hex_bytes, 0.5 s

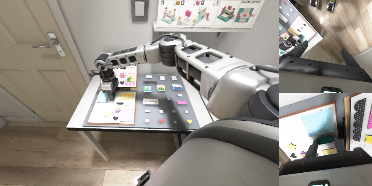R -154 452 418, 0 100 0, 3 0 100, 51. L -290 59 142, 0 100 0, -82 0 -57, 110. Base. Head -35 46. Camera 1287, 0 72 69, 100 0 0

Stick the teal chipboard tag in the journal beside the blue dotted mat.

7FD8047AA80080080065E800800800800800800000800800800800800
